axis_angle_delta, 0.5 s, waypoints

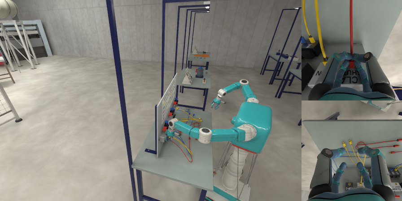R 400 -303 258, 25 8 -97, 45 88 18, 44, tips 0 -29 124, 29 0 123, 0 28 123, -29 0 123. L 598 464 210, 17 7 -98, -87 48 -12, 11, tips 0 8 120, 8 0 121, 0 -17 123, -16 0 123. Base. Camera 86 1409 1230, 53 -70 -48, -81 -59 -2

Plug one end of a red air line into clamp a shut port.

right position: 0.3 0.1 -0.1; rotation: -0.07 0.88 -0.47 0.4; gripper: 4.5; thumb: 0.0 0.0 0.0; index: 0.0 0.0 0.0; middle: 0.0 0.0 0.0; ring: 0.0 0.0 0.0
left position: 0.4 0.1 -0.3; rotation: -0.55 0.84 -0.03 0.1; gripper: 0.0; thumb: 0.0 -2.4 -2.0; index: -3.5 0.0 -3.5; middle: 0.0 4.0 -3.6; ring: 4.0 0.0 -3.6
base: 0.0 0.0 0.0
